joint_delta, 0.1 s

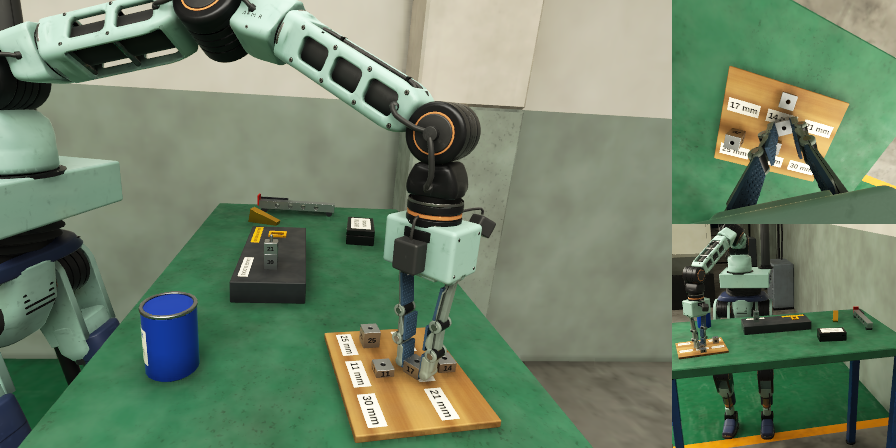R joints -8 71 -34 54 35 63 -76, 691 -80 36, 1 -1 -100, 80 -59 1, 23. Torso joints 428. Base. Camera 653 -549 343, -16 94 -29, 98 18 6

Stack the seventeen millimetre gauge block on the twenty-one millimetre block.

R498488499505496506500490
